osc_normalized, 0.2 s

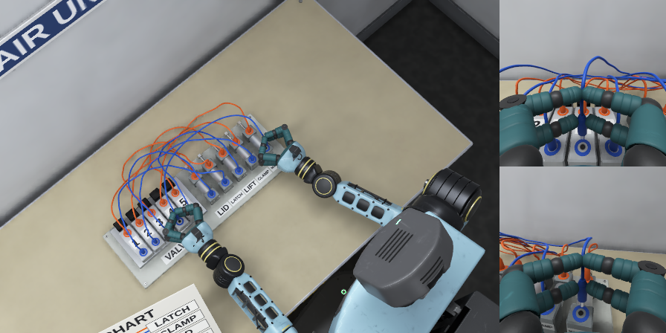R 553 -199 113, 100 0 1, 0 -100 2, 0, tips 19 -6 108, 19 7 109, -19 11 109, -19 -12 109. L 607 108 115, 99 -15 -2, -15 -99 -3, 0, tips 19 6 109, 19 -8 109, -19 -12 108, -19 11 108. Base. Camera 124 274 1703, 24 -23 -94, -78 -62 -4

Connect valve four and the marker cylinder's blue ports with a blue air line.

[0.005, -0.001, -0.002, 0.000, 0.000, 0.000, 1.00, 0.000, 0.000, 0.000, 0.000, 0.000, 0.000, 0.000, 0.000, 0.000, 0.000, 0.000, 0.000, 0.000, 0.000, 0.000, 0.000, 0.000, 0.000, 1.00, 0.000, 0.000, 0.000, 0.000, 0.000, 0.000, 0.000, 0.000, 0.000, 0.000, 0.000, 0.000, 0.000, 0.000, 0.000]
